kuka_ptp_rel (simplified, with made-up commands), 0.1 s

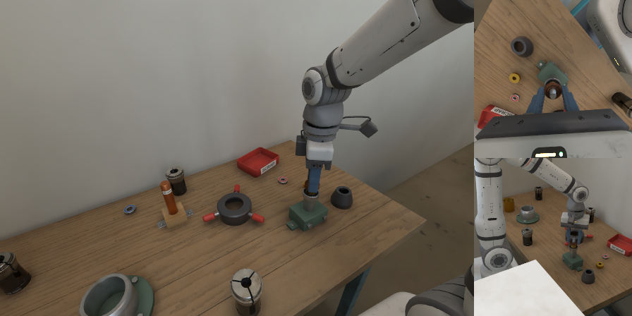R joints 5 -3 131 0 52 -59, 388 -28 127, -1 0 -100, -81 59 1, 34. Torso joints 378. Base. Camera 67 271 468, 79 -28 -54, -38 -92 -7

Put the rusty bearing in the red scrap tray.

PTP_REL {A1 0.05, A2 -0.13, A3 -0.05, A4 0.07, A5 0.18, A6 3.84}
GRIP(0.3)
